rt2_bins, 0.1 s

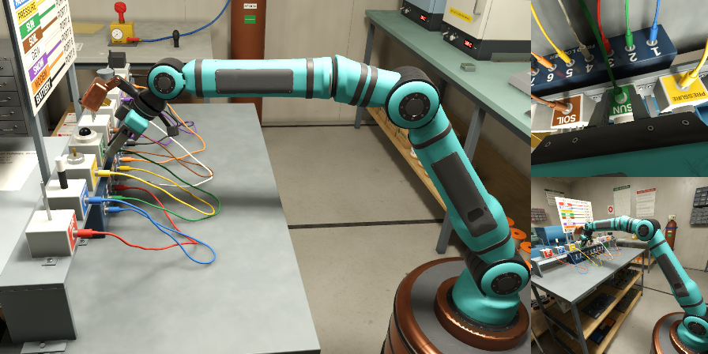R 1091 -91 975, 64 2 -77, -3 100 0, 31. Base. Camera 842 980 1521, -10 -86 -51, -99 9 4

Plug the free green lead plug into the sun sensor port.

0 122 128 132 128 128 128 138 128 128 128
